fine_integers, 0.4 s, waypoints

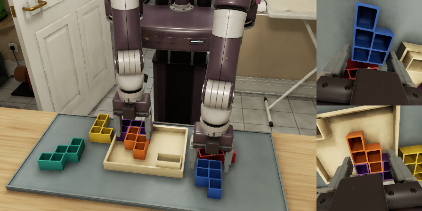R 433 -85 82, 0 0 -100, 3 -100 0, 74. L 497 134 50, -1 0 -100, 0 -100 0, 78. Base. Camera 1099 91 650, -81 -13 -57, -15 99 -1
43297,-8541,8195,31387,474,-54,7372,49738,13356,5004,-31410,72,119,7784,0,0,0

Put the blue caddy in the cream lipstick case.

46320,-16726,10152,29858,9683,-96,7772,49755,13296,5141,-31399,-50,18,2652,-8,-3,2
